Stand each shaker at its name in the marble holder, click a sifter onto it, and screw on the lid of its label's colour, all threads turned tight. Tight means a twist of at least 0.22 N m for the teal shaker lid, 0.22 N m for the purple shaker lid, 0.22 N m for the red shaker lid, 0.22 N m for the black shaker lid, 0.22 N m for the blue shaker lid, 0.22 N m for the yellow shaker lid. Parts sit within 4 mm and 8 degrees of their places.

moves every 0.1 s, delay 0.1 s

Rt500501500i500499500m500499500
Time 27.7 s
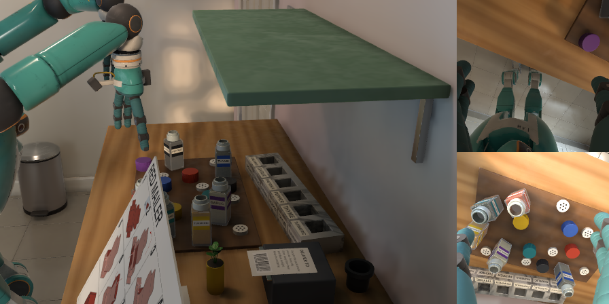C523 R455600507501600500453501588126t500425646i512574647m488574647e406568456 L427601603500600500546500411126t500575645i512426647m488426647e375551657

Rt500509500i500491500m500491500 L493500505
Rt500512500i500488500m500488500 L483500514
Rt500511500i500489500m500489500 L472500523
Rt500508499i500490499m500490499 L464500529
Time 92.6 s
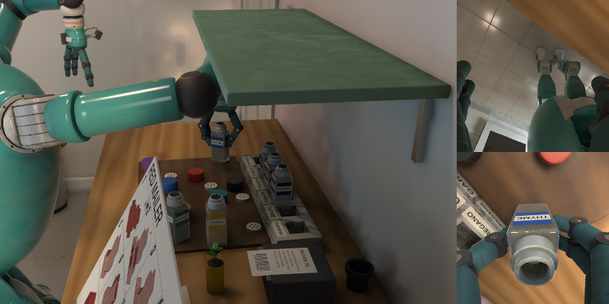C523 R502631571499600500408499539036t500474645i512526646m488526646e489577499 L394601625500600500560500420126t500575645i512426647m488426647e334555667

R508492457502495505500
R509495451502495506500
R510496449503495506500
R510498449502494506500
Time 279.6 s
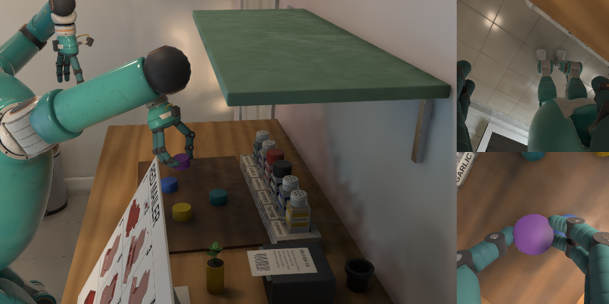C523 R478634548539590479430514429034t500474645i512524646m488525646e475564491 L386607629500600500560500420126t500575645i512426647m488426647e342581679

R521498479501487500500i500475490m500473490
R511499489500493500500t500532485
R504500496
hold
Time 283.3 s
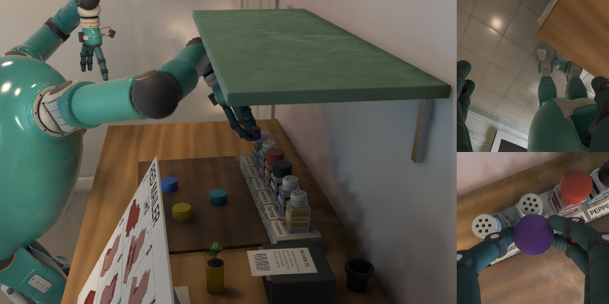C523 R522616553556582487478500402033t500474644i512524646m488525646e470574489 L396607663500600501560500420126t500575645i512426647m488426647e352581713

R525501495
R521501496501499500500
R513502498501499504500
R506504499502500508500
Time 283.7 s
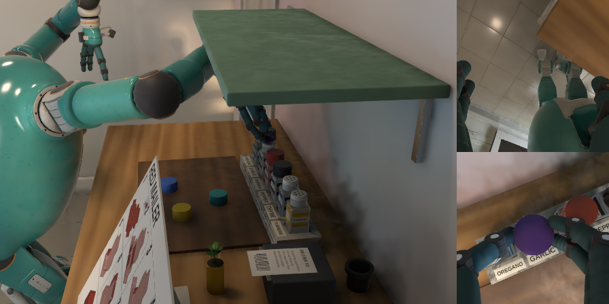C523 R532617551555582488479500402033t500474644i512524646m488525646e471574490 L396607663500600501560500420126t500575645i512426647m488426647e352581713

R502506500502500507500
R501506500
R500504500
hold
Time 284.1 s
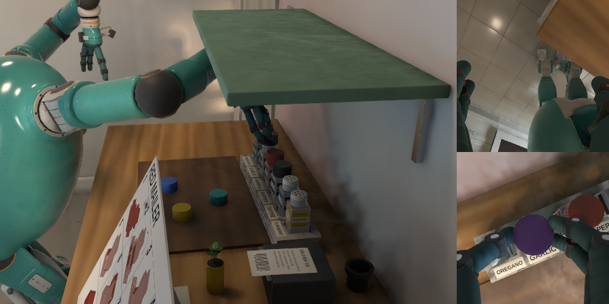C523 R533619551549587490479500402033t500474644i512524646m488525646e471574491 L396607663500600501560500420126t500575645i512426647m488426647e352581713

hold
hold
R500504499
R500508499500500501500
R500509500
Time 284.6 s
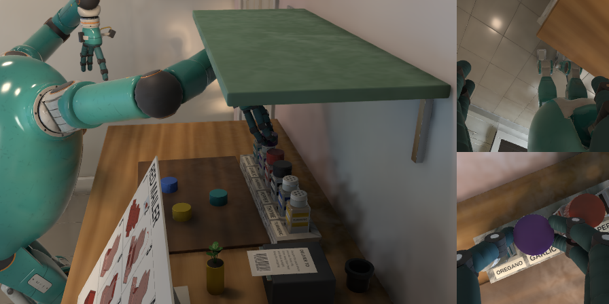C523 R532620551549587490479500402033t500474644i512524646m488525646e471574490 L396607663500600501560500420126t500575645i512426647m488426647e352581713

R500508500
R500505500
hold
hold
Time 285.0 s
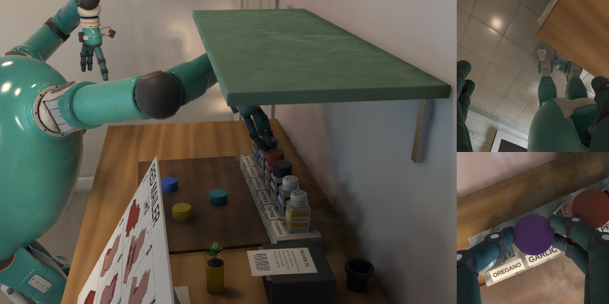C523 R532623551548587490479500402033t500474644i512524646m488525646e471574490 L396607663500600501560500420126t500575645i512426647m488426647e352581713

R500500501t500517495i500486496m500485496
R500499501t500501500i500499500m500499500
R500499501t500499500i500501500m500501500
R500499501500500501500t500498500i500503500m500503500
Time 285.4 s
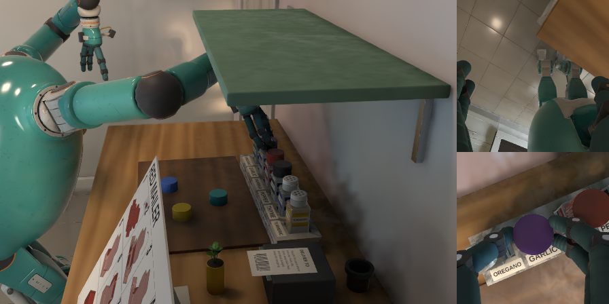C523 R532623551548587489479500402036t500472645i512525647m488526647e472574491 L396607663500600501560500420126t500575645i512426647m488426647e352581713

R501501500501495507500t500497500i500503500m500503500
R501502500503490513500t500496500i500506500m500505500
R502503499503488516500t500496500i500506500
R502503499502488517500i500504500
